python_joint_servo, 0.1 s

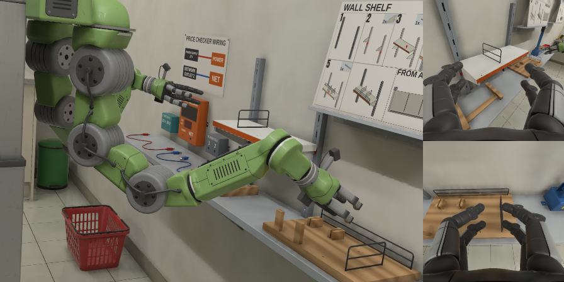R joints 50 -1 50 74 66 -95 81, 561 -541 167, 83 -7 -56, -8 -100 0, 29, tips 19 -23 147, 18 23 147, -18 23 147, -18 -23 146. L joints 30 12 20 108 111 -109 86, 574 197 310, 65 -75 -16, -76 -65 0, 110, tips 18 63 147, 18 -62 147, -18 -63 147, -18 63 147. Torso joints 639. Base. Camera -355 -1300 523, 55 81 -20, 83 -54 11
right.servo_j([0.876, -0.015, 0.866, 1.293, 1.143, -1.653, 1.412])
right.gripper.move(0.029)
right.move_thumb(0.019, -0.023, 0.147)
right.move_index(0.018, 0.023, 0.147)
right.move_middle(-0.018, 0.023, 0.147)
right.move_ring(-0.018, -0.023, 0.146)
left.servo_j([0.517, 0.214, 0.357, 1.877, 1.934, -1.909, 1.508])
left.gripper.move(0.110)
left.move_thumb(0.018, 0.063, 0.147)
left.move_index(0.018, -0.062, 0.147)
left.move_middle(-0.018, -0.063, 0.147)
left.move_ring(-0.018, 0.063, 0.147)
torso.move(0.639)
base.move(0.000, 0.000, 0.000)

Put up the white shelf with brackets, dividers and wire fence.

right.servo_j([0.905, 0.020, 0.804, 1.245, 1.141, -1.590, 1.319])
right.gripper.move(0.030)
right.move_thumb(0.019, -0.022, 0.147)
right.move_index(0.018, 0.022, 0.146)
left.move_index(0.018, -0.063, 0.147)
left.move_ring(-0.018, 0.064, 0.147)
